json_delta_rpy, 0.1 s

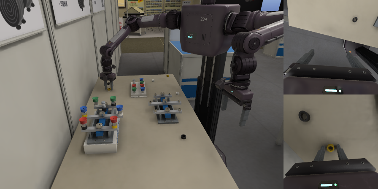R 420 -542 15, 0 0 -100, -45 89 0, 39. L 436 382 191, 0 0 -100, -52 -86 0, 110. Base. Camera 1149 624 609, -61 -66 -44, -73 68 -2

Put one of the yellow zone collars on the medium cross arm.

{"right": {"grip": 0.00}}
